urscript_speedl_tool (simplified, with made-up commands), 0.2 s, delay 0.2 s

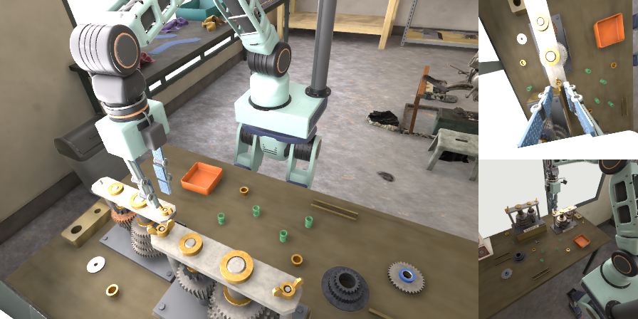R -191 407 402, 0 100 0, 49 0 87, 29. Base. Camera 649, -5 64 77, 100 7 0

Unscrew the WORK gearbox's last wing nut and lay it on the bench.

speedl(in_tool([0.004, 0.000, 0.071, 0.00, 0.00, 0.00]), a=5)
rq_move(201)
set_base([0.000, 0.000, 0.00])
